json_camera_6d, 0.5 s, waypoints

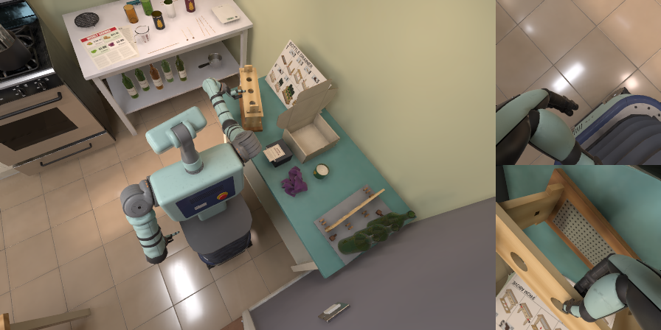R -21 -427 1397, 98 -15 -12, 17 41 90, 5, tips 12 29 105, 14 46 105, 3 47 105. L -465 450 1503, 59 -17 79, 59 -58 -56, 81, tips 13 10 103, 18 -89 104, 3 -90 105. Base. Camera 2036, 4 -43 -90
{"right": {"position": [-0.021, -0.427, 1.397], "rotation": [0.088, 0.899, -0.429, 0.170, 0.411, 0.896], "gripper": 0.005, "thumb": [0.012, 0.029, 0.105], "index": [0.014, 0.046, 0.105], "middle": [0.003, 0.047, 0.105]}, "left": {"position": [-0.465, 0.450, 1.503], "rotation": [-0.555, -0.795, 0.244, 0.590, -0.583, -0.558], "gripper": 0.081, "thumb": [0.013, 0.010, 0.103], "index": [0.018, -0.089, 0.104], "middle": [0.003, -0.090, 0.105]}, "base": [0.000, 0.000, 0.000]}

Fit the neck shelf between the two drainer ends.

{"right": {"position": [-0.022, -0.420, 1.416], "rotation": [0.105, 0.878, -0.468, -0.100, 0.477, 0.873], "gripper": 0.000, "thumb": [0.015, 0.046, 0.099], "index": [0.016, 0.032, 0.098], "middle": [0.004, 0.045, 0.103]}, "left": {"position": [-0.465, 0.450, 1.503], "rotation": [-0.555, -0.795, 0.243, 0.591, -0.583, -0.558], "gripper": 0.081, "thumb": [0.013, 0.010, 0.103], "index": [0.018, -0.089, 0.104], "middle": [0.003, -0.089, 0.105]}, "base": [0.000, 0.000, 0.000]}
